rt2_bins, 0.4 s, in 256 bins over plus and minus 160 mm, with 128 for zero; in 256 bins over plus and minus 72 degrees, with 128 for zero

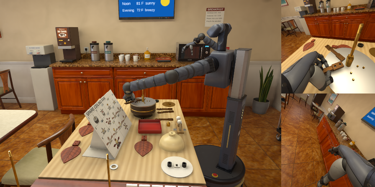R 520 -370 1175, 17 0 -99, 99 0 17, 96, tips 15 -12 123, 21 106 124, 4 106 125, -13 107 122, -28 104 102. L 506 528 884, -15 -47 -87, -95 31 0, 4, tips 18 -33 106, 18 -59 108, 6 -45 63, -10 -42 56, -22 -41 51. Base. Camera -458 1603 1437, 61 -73 -32, -77 -64 -1

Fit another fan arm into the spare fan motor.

0 128 128 128 128 128 128 0 128 128 128 128 128 128 128 128 128 128 128 128 128 128 128 128 125 125 128 128 125 255 128 128 128 128 128 128 128 128 128 128 128 128 128 128 128 128 128 128
